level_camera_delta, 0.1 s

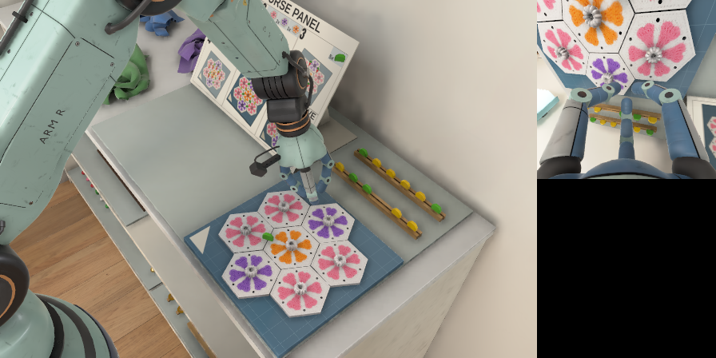R 80 700 621, 26 96 -13, -6 15 99, 19, tips 0 -18 147, 15 9 146, -15 9 147. Base. Camera 776, 0 73 68, 100 1 0

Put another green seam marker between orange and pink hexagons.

R522500518497472510500t500500500i500500500m499499500 B500500500
